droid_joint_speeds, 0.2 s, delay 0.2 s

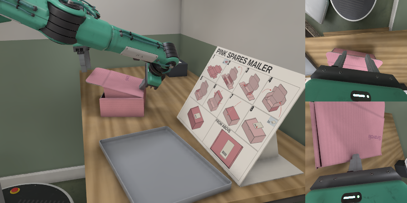R joints 64 -4 -88 33 117 -78 14, 610 111 91, -47 51 -72, -5 80 60, 0. L joints 48 41 -77 130 51 -97 85, 381 132 166, 7 0 -100, -4 100 0, 60. Torso joints 787. Base. Camera 697 -945 436, -4 93 -36, 100 4 0

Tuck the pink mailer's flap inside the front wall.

[0.01, 0.02, 0.00, 0.03, 0.00, 0.00, 0.02, 1.00, -0.09, 0.00, -0.12, -0.19, -0.16, 0.20, -0.09, 0.46, -0.005, 0.000, 0.000, 0.00]
